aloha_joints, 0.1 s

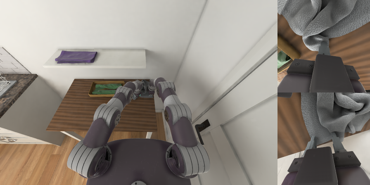R joints -7 77 9 50 -1 29 -82, 646 -116 27, 26 3 -96, 97 0 26, 53. L joints -20 79 15 37 -14 43 -19, 612 31 19, 18 11 -98, -73 -65 -21, 0. Torso joints 817. Base. Head 0 52. Camera 20 -1 846, 61 0 -79, 0 -100 0
[-0.345, 1.375, 0.255, 0.643, -0.249, 0.748, -0.334, 0.00, -0.128, 1.342, 0.157, 0.867, -0.019, 0.507, -1.435, 0.57, 0.817, 0.000, 0.000, 0.000, 0.001, 0.908]

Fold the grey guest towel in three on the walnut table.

[-0.344, 1.375, 0.257, 0.645, -0.251, 0.745, -0.333, 0.00, -0.128, 1.346, 0.158, 0.866, -0.019, 0.502, -1.436, 0.57, 0.817, 0.000, 0.000, 0.000, 0.001, 0.908]
